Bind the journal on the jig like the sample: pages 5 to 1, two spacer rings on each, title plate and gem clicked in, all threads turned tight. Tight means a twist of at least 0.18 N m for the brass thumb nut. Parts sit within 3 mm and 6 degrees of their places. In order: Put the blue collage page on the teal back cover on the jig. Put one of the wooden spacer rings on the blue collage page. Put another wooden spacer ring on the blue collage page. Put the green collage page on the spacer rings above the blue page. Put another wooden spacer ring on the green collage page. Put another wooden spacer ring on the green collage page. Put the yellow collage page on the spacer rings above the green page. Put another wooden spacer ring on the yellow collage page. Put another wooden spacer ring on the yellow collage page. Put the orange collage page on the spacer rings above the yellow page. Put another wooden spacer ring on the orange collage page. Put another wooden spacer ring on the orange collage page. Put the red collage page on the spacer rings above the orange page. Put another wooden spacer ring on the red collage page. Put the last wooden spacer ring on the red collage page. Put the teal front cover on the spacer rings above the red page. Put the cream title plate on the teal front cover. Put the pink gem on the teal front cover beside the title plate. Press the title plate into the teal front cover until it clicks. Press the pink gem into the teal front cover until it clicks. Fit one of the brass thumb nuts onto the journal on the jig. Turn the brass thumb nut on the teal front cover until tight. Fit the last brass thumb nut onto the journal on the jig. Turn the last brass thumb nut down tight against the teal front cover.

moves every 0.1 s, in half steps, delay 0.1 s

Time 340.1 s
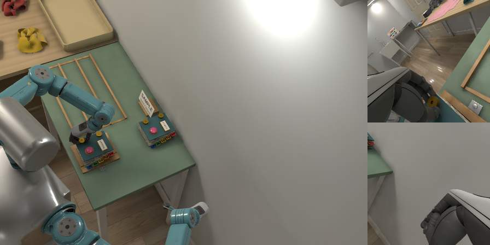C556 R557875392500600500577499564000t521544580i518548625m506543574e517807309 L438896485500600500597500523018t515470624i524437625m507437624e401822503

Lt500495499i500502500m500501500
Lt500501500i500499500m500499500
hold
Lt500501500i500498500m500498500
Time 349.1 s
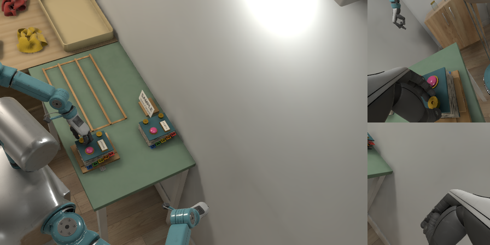C556 R557875392500600500577499563000t521544580i518548625m506543574e517807309 L437896485499600501411499545025t515473624i524433625m506433626e352821509

L500500498500414500500e468566470
L502500502500404500500e482578463
L501500504502394498500
L501500504502386498500
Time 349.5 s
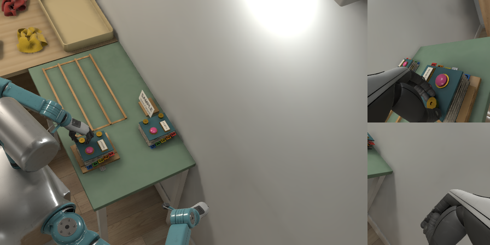C556 R557875392500600500577499564000t521544580i518548625m506543574e517807309 L437896484499600499401499486026t515473624i524433625m506432626e345834503

L502500502502390498500
L502502500502404500500
L502504500502432500500t500495500i500505500m500506500
L502506500502466502500
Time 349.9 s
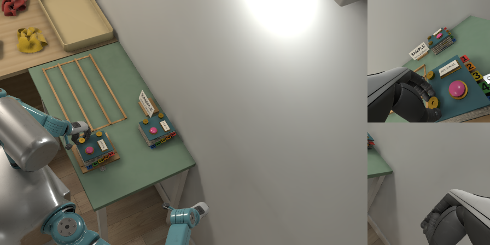C556 R557875392500600500577499563000t521544580i518548625m506543574e517807309 L438896485501600500438500421025t515473624i524433625m506433626e355850496

L500506500500490502500t500498500i500506500m500506500
Lt500497499i500502499m500502499
Lt501491498i499504499m500504498
Lt502485496i499506498m500506497
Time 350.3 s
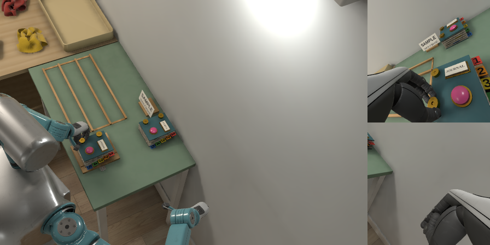C556 R557875392500600500577499563000t521544580i518548625m506543574e517807309 L438896485501600500451500413019t515472624i524437626m506438626e358854494

L500502500500518500500t502483495i499508498m500507497e488484513
L500502500500548500500m500508497
L502502500500580500500i498509497m500507497
L500504498500602502500
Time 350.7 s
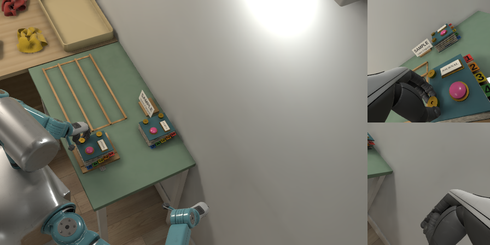C556 R557875392500600500577499564000t521544580i518548625m506543574e517807309 L438897485500600500433500426017t515470624i524437626m506439625e355851496

L500504498500610502500
L501504496498610500500e472422531
L501502496498602500500e500420534
L498502498498590500500e520428533
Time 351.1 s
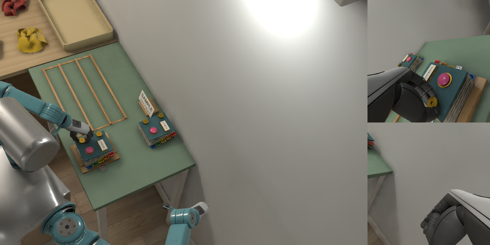C556 R557875392500600500577499563000t521544580i518548625m506543574e517807309 L438897485499600501400499494017t515470624i524438625m506439625e346835502

L498502498498582500500e533444528
L500502500498578500500
L500502500498578500500
L500502498500582500500
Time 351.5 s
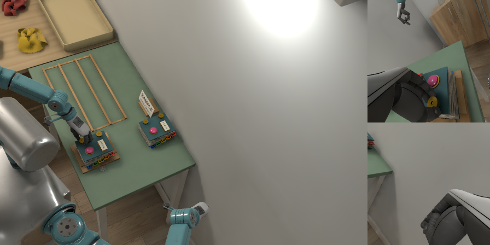C556 R557875392500600500577499563000t521544580i518548625m506543574e517807309 L438897485500600501413500550017t515470624i524438625m506439625e351824508

L500502498500590500500
L498502498500604502500e580512506
L498502498500614502500
L498502498500616502500
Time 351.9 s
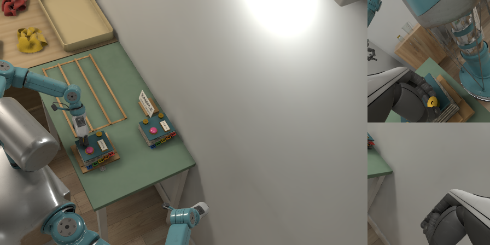C556 R557875392501600500577499563000t521544580i518548625m506543574e517807309 L438897485500600501464499593017t515470624i524437625m506439625e363825510

L498502498500616502500e604504491
L498502498500616502500
L498502498500616502500
L498502500500616502500e583494480
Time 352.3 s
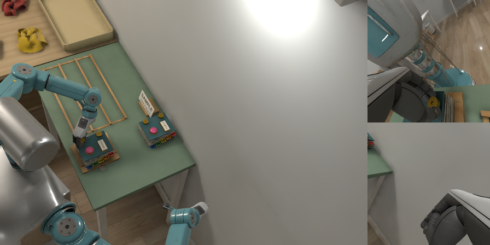C556 R557875392500600500577499563000t521544580i518548625m506543574e517807309 L438897485501600500545500589017t516471624i524438625m506439625e384827508

L498502500502608500500
L498502500502596500500
L500502500502568502500
L500502500502534502500
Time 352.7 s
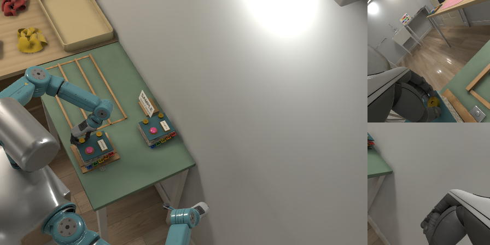C556 R557875392500600500577499564000t521544580i518548625m506543574e517807309 L438897485501600499593500537017t516471624i524438625m506439625e397825504

hold
hold
hold
Lt500483495m500505498
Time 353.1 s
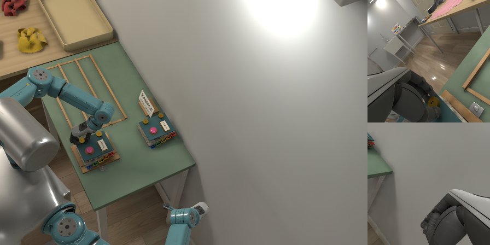C556 R557875392500600500577499564000t521544580i518548625m506543574e517807309 L438897485500600500596500529017t516471624i524438625m506439625e399825503

hold
Lt500491498i500504499m500503499
Lt500499500i500501500m500501500
Lt500501500i500499500m500499500
Lt500501500i499498500m500499500
Lt500502500i500498500m500498500
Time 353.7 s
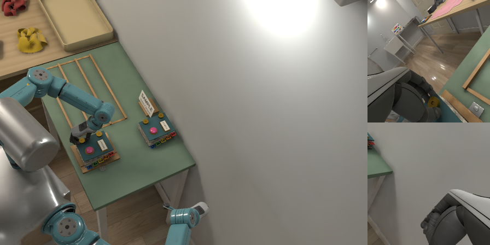C556 R557875392500600500577499563000t521544580i518548625m506543574e517807309 L438897485500600500596500529020t516472625i524437626m507438625e399825503

Li500498500m500498500
hold
hold
L500498500
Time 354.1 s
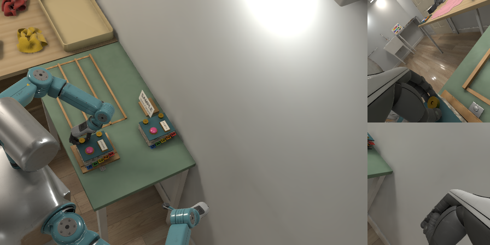C556 R557875392500600500577499564000t521544580i518548625m506543574e517807309 L438897485500600500596500529024t516474625i524434625m507436625e399825503

L500496500
L500494500500486500500t500499500m500498500
L500494500500454500500i500499500e483496508
L500498502500424500500m500498500
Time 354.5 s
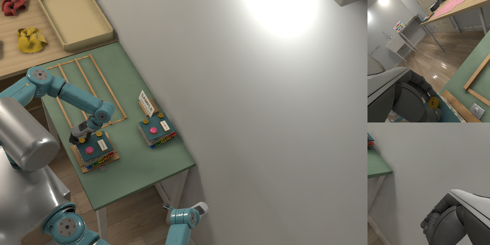C556 R557875392500600500577499563000t521544580i518548625m506543574e517807309 L438896485500600500593500536024t516474625i524434625m507435625e399825504

L502498502500402498500
L500500500500388500500e427508521
L498500500498384500500
L500500502498384500500
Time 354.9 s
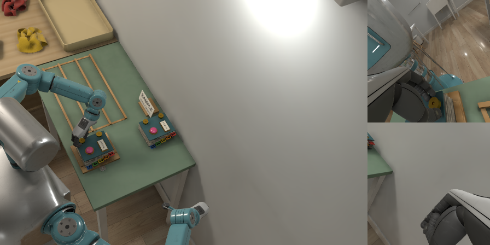C556 R557875392500600500577499564000t521544580i518548625m506543574e517807309 L438896485500600501545500589025t516473625i524433625m507434625e389826507

L500500500500386498500e398496511
L498500500500386498500
L498500500500384500500
L498500500498390500500e412482497
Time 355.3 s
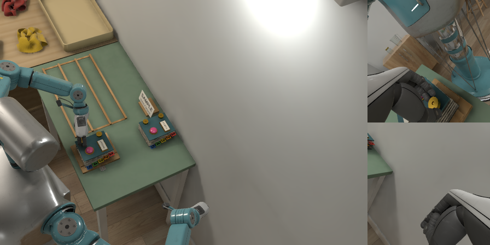C556 R557875392500600500577499563000t521544580i518548625m506543574e517807309 L438896485500600501464499593025t516473625i524433625m507434625e368826510

L500498500500406498500
L500500498500416498500
L501500496500420498500
L499500496498422500500e458522483
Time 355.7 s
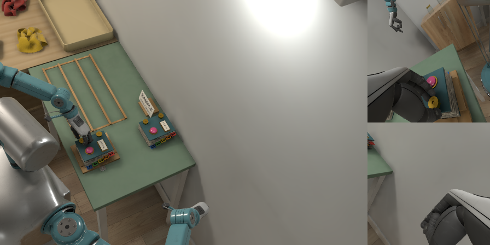C556 R557875392500600500577499564000t521544580i518548625m506543574e517807309 L438896485499600501413499550025t516473625i524433626m507433625e353822509

L500500498498424500500e463548475
L500502500500416500500e470566468
L500500502502402500500
L502498502502390498500
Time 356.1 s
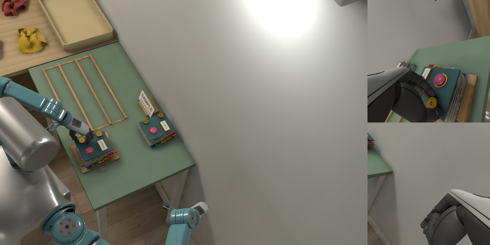C556 R557875392500600500577499564000t521544580i518548625m506543574e517807309 L437896484499600500400499494025t516473625i524433626m507433625e346830504

L502498502502384498500
L502500502502390498500
L502504502502402500500
L502506500502428500500t499494500i500505500m500505500
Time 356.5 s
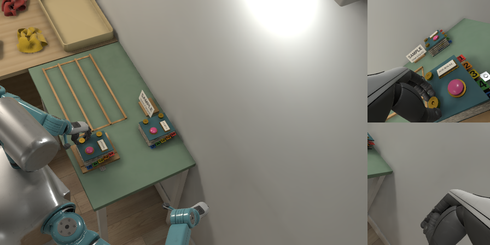C556 R557875392500600500577499563000t521544580i518548625m506543574e517807309 L438896485501600500434500425025t516473625i524433626m507433625e352846498

L502506500502464500500
L500504500500490502500t500499500i500506500m500505500
Lt501496499i500502500m500501500
Lt502489497i499504498m499503498
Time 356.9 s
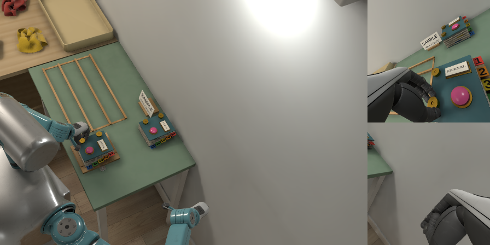C556 R557875392500600500577499563000t521544580i518548625m506543574e517807309 L438897485501600500454500411020t515472625i524437626m507437626e359854494

Lt502483495i499506497m499505497
L500502500500514500500t502482494i499507497m500507497
L500502500500544500500t502483495i499508498
L502502500500576500500t502484495m500506498
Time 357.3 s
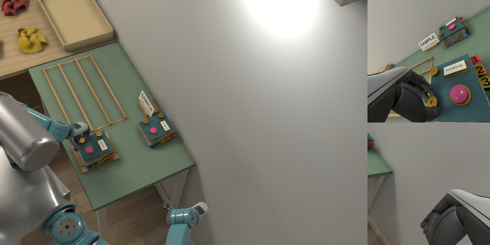C556 R557875392500600500577499564000t521544580i518548625m506543574e517807309 L438897485500600500447500415017t515469624i524437625m506438625e359853494

L502502500500600500500e437422534
L500502498500610500500
L500502498498608500500
L500502498498602500500e490430529
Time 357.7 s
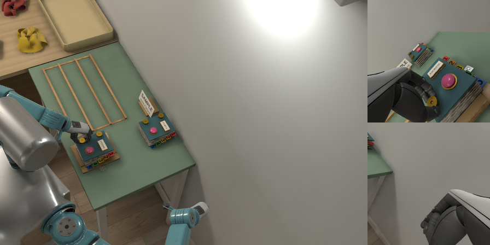C556 R557875392500600500577499563000t521544580i518548625m506543574e517807309 L438897485499600501405499470017t515469624i525437625m506438625e347839501

L500502498498590500500e514432532
L500502498498580500500e528440530
L500502498498574500500e537454525
L500502498500574500500
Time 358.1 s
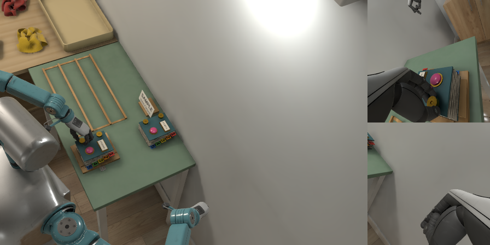C556 R557875392500600500577499563000t521544580i518548625m506543574e517807309 L438897485500600500405500532017t516469624i525437625m506438625e348826507

L502502498500576500500
L500502498500582502500
L500502498500596502500
L501502496500608502500t499485496
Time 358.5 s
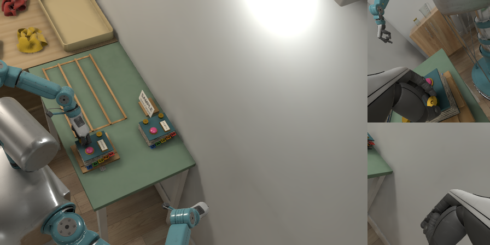C556 R557875392501600500577499563000t521544580i518548625m506543574e517807309 L438897485500600501437499578017t516469624i525437625m506438625e357823509

L501502496498616500500e599514500
L499502496500618502500
L499502496500616502500
L499502496500616502500e599498482
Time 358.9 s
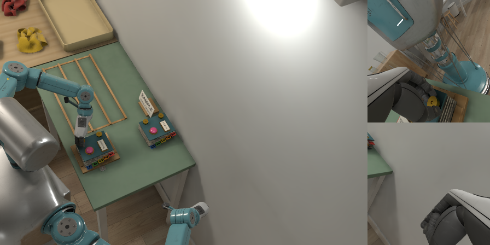C556 R557875392500600500577499563000t521544580i518548625m506543574e517807309 L438897485501600500513500599017t516470625i525437625m506438625e376826509

L498502498502616502500
L498502498502614502500
L498502498502602502500
L498502498502582502500e544490485
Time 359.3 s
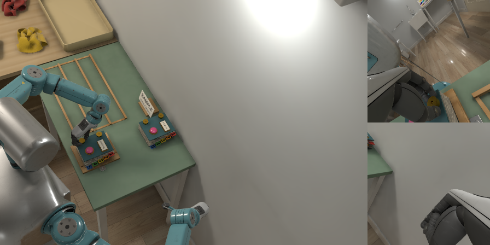C556 R557875392500600500577499563000t521544580i518548625m506543574e517807309 L438897485501600500581500559017t516470625i525437625m506438625e394826506

L498502498502548500500
hold
Lt498484495i498508497m500505498
hold
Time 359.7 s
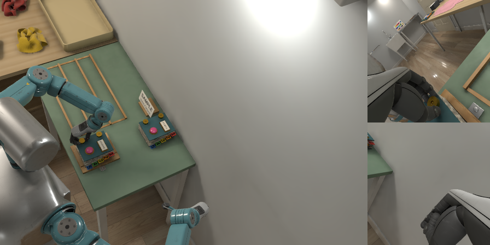C556 R557875392500600500577499564000t521544580i518548625m506543574e517807309 L438897485501600500594499533017t516470625i525437625m506438625e399824504

Lt498485495m500504498
Lt500493498i499504499m500502499
Lt501500500i500500501m500501500
Lt500501500i500499500m500499500
Lt500501500i500498500m500498500
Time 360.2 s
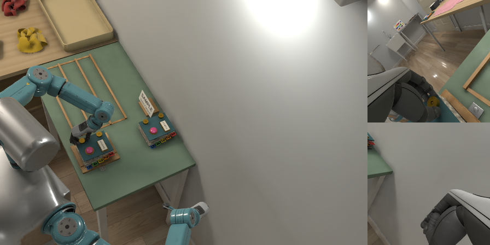C556 R557875392500600500577499563000t521544580i518548625m506543574e517807309 L438897485501600500594499533019t516471625i525437626m506438625e399824504

Lt500501500i500497500m500497500
Lt500502500i500497500m500497500
Li500497500
Li500497500
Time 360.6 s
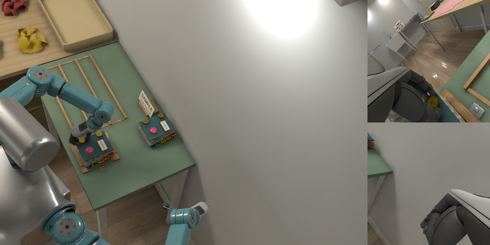C556 R557875392500600500577499563000t521544580i518548625m506543574e517807309 L438897485500600500594500533023t516473625i524435625m506435625e399824504

L500498502t499502500
L500496502
L500494500500482500500
L502496500500452500500t500499500i500501500
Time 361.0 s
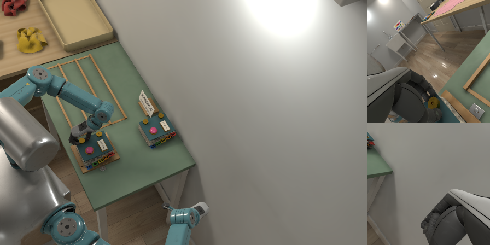C556 R557875392500600500577499563000t521544580i518548625m506543574e517807309 L438897485500600500594500534026t516475625i525432625m506434625e399824504

L502498502500422500500t500499500
L500500500500404500500e445506517
L500500500498396500500i499500500m500499501
L500500500498392500500
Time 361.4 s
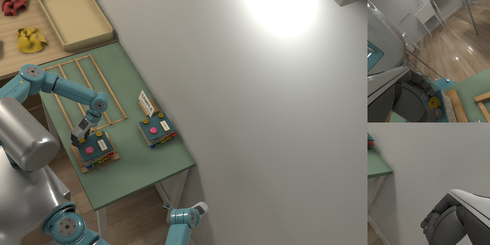C556 R557875392500600500577499564000t521544580i518548625m506543574e517807309 L438896485500600501560499580025t516474625i524433625m506434625e392825506

L498500502500392500500e409500517
L498500500500392500500
L498500500500392498500
L500500500500392498500e405486502
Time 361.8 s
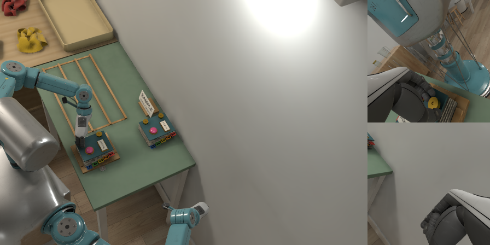C556 R557875392500600500577499564000t521544580i518548625m506543574e517807309 L438896485499600501485499599026t516474625i524433625m506433626e374826510

L500498500498398498500
L498500500498406500500
L498500500500412500500
L501500496500418500500e453498490
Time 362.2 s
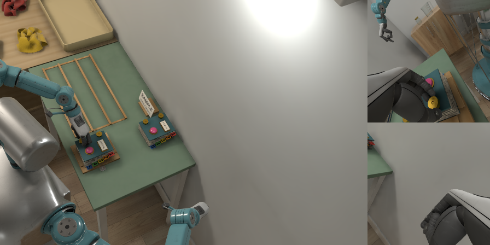C556 R557875392500600500577499564000t521544580i518548625m506543574e517807309 L437896485499600501424499565026t516474625i524433625m506433626e356823509

L501498496498422498500e456522482
L501500496498420500500e459546475
L500502498500414500500e466566467
L500500502502406500500e480576463
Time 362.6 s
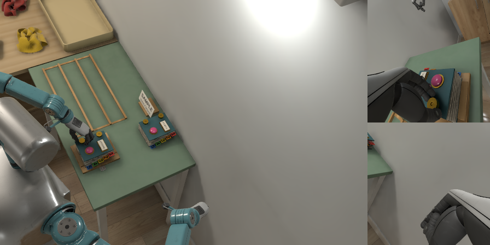C556 R557875392500600500577499563000t521544580i518548625m506543574e517807309 L437896484499600499401499512026t516474625i523433625m506433626e347827506

L501500504502398498500
L501500504502394498500
L502502502502404498500
L502504502502420500500t499496500i500502500m500504499
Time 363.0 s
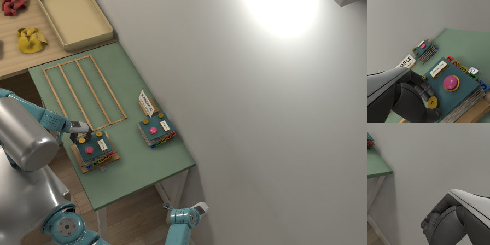C556 R557875392500600500577499563000t521544580i518548625m506543574e517807309 L437896485500600500417500444026t516474625i523433625m506433626e347842499

L502504500500452500500t499494500i500505500m500506500
L502506500500482502500t500494500
Lt500499500i500505500m501500500
Lt500496499i500501500m500503499
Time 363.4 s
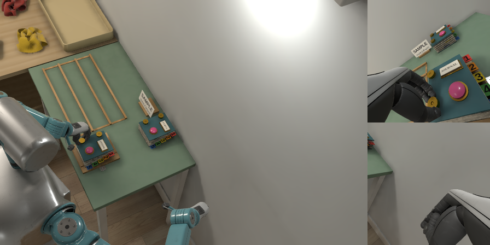C556 R557875392500600500577499563000t521544580i518548625m506543574e517807309 L438897485500600500437500422020t515471625i524437625m506436626e354851495

Lt501489497i500503499m500505498
L500502500500506500500t501483495i499505498m499508497
L500502500500530500500t501482494i499507497m500509496
L500502500500560500500
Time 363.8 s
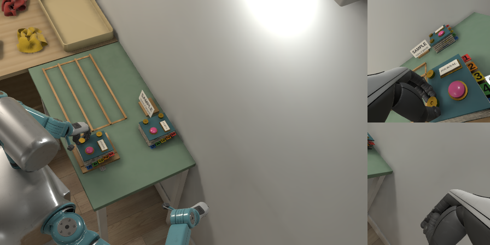C556 R557875392500600500577499564000t521544580i518548625m506543574e517807309 L438897485500600500434500425017t515470625i524438625m506437626e354851495

L500502500500584500500t501483495i499506498e454432530
L500502500500598500500
L500502498500602500500
L500502498498600500500e500434530
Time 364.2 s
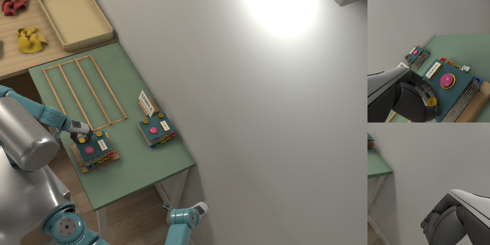C556 R557875392500600500577499564000t521544580i518548625m506543574e517807309 L438897485499600500403499477017t517469624i524438625m507437625e346839500

L500502498498592500500e522432535
L500502500498582498500e532444530
L500502500498578500500
L500502500500580500500
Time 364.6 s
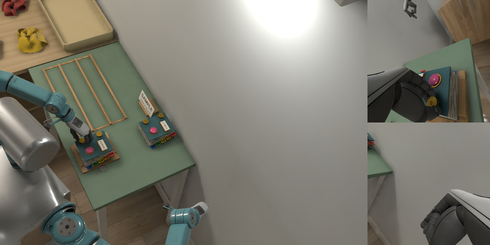C556 R557875392500600500577499564000t521544580i518548625m506543574e517807309 L438897485500600500408500539017t517469624i524438625m507437625e349826507

L502502498500586500500t498483495
L502502498500594500500
L500502498498602500500
L500502498498608500500
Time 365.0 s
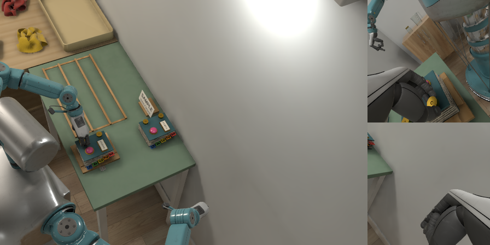C556 R557875392501600500577499563000t521544580i518548625m506543574e517807309 L438897485500600501449500586017t516470625i524438625m507437625e359827509

L500502498500608502500e599506498
L501502496502608502500
L501502496502608500500
L500502498500608500500e591490485
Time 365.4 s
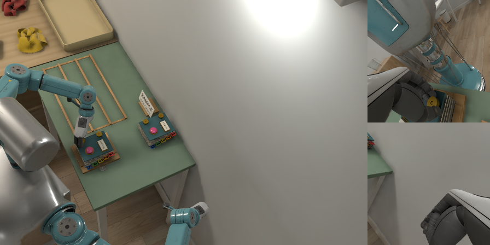C556 R557875392501600500577499563000t521544580i518548625m506543574e517807309 L438897485501600500523500597017t516470625i524438625m507437625e378828508

L500502498500608502500
L500502498502602502500
L498502498502588502500e555490483
L498502498502560502500
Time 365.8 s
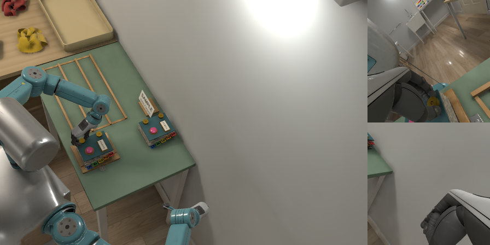C556 R557875392500600500577499563000t521544580i518548625m506543574e517807309 L438897485501600500582500557017t517470625i524438625m507438625e394827505

L498502498502528502500
hold
L498502498500502500500t496483494m499507497
hold
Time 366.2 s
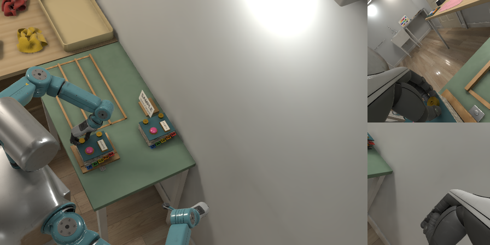C556 R557875392500600500577500563000t521544580i518548625m506543574e517807309 L438897485500600500591500540017t517470625i524438625m507438625e398825504

hold
Lt498490497i500503499m500505498
Lt500498500i500501500m500501500
Lt500501500i500499500m500499500
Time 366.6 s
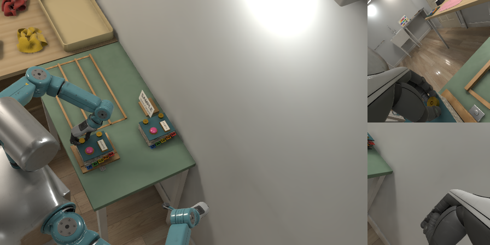C556 R557875392500600500577499564000t521544580i518548625m506543574e517807309 L438897485500600500592500540019t517471625i524438625m506437625e398825504

Lt500501500i500498500m500498500
Lt500501500i500497500m500497500
Lt500502500i500497500
Li500499500
Lt499501500
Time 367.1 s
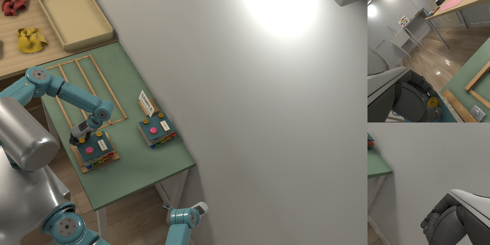C556 R557875392500600500577499563000t521544580i518548625m506543574e517807309 L438897485500600500592500540024t518473625i524434625m506434625e398825504

Lt499501500
L502498500
L502496500500488500500
L502494500500460500500t499501500
L500496502500428500500t499500500m500499500
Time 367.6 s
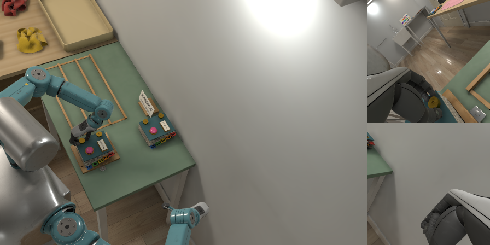C556 R557875392500600500577499563000t521544580i518548625m506543574e517807309 L438897485500600500589500546024t517474625i524435625m506434625e398825504

L500500502500404500500i500499500
L500500502500392500500e427504521
L498500500500388500500
L498500500500386500500t499499500
